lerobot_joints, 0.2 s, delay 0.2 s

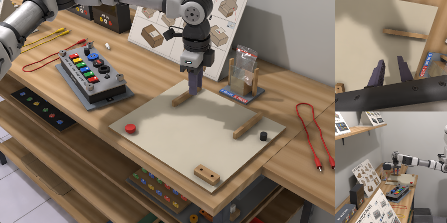R joints -23 102 94 94 78 86 1, 731 -220 89, 0 1 -100, 95 31 0, 29. Torso joints 632. Base. Camera -36 -823 736, 59 54 -60, 66 -75 -4
{"j1.pos": -22.8, "j2.pos": 102.5, "j3.pos": 94.4, "j4.pos": 94.2, "j5.pos": 78.0, "j6.pos": 85.6, "j7.pos": 1.2, "grip.pos": 27, "t1.pos": 631.7, "forward.pos": 0.0, "left.pos": 0.0, "turn_left.pos": 0.0}

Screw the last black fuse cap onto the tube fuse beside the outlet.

{"j1.pos": -2.7, "j2.pos": 102.0, "j3.pos": 98.1, "j4.pos": 76.6, "j5.pos": 76.8, "j6.pos": 85.4, "j7.pos": -29.6, "grip.pos": 27, "t1.pos": 631.7, "forward.pos": 0.0, "left.pos": 0.1, "turn_left.pos": 0.0}
